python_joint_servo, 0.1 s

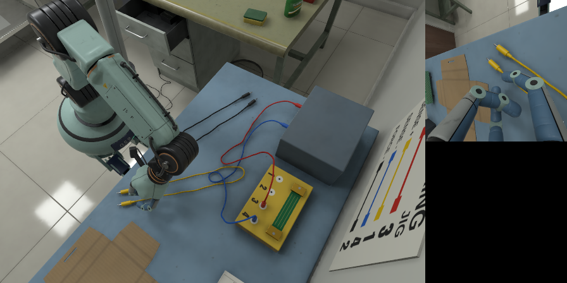R joints 8 14 97 -29 80 -45, 386 -181 47, -40 -45 -79, 54 58 -61, 29, tips 0 28 103, 17 10 147, -17 9 147. Torso joints 54. Base. Camera 723 -209 744, -33 37 -87, 81 58 -6
arm.servo_j([0.145, 0.240, 1.689, -0.509, 1.395, -0.779])
arm.gripper.move(0.029)
arm.move_thumb(0.000, 0.028, 0.103)
arm.move_index(0.017, 0.010, 0.147)
arm.move_middle(-0.017, 0.009, 0.147)
torso.move(0.054)
base.move(0.000, 0.000, 0.000)

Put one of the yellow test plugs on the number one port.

arm.servo_j([0.143, 0.248, 1.696, -0.512, 1.384, -0.769])
arm.move_middle(-0.017, 0.010, 0.147)
base.move(0.000, 0.000, -0.001)
